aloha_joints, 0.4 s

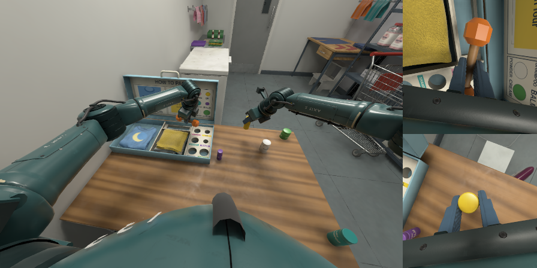R joints 88 31 -103 70 -91 45 6, 653 -145 133, 43 29 -86, 57 -82 1, 27. L joints 75 17 -79 60 -125 84 115, 638 160 114, 28 20 -94, 92 -34 21, 13. Torso joints 423. Base. Head 8 45. Camera 110 11 553, 70 10 -71, 14 -99 0
[1.309, 0.305, -1.379, 1.051, -2.186, 1.461, 2.000, 0.12, 1.533, 0.545, -1.800, 1.229, -1.581, 0.787, 0.099, 0.25, 0.423, 0.000, 0.000, 0.000, 0.140, 0.785]

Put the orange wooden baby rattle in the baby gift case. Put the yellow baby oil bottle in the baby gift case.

[1.297, 0.282, -1.371, 0.875, -2.209, 1.447, 2.105, 0.09, 1.524, 0.505, -1.790, 1.224, -1.580, 0.785, 0.091, 0.21, 0.423, 0.000, 0.000, 0.000, 0.142, 0.785]
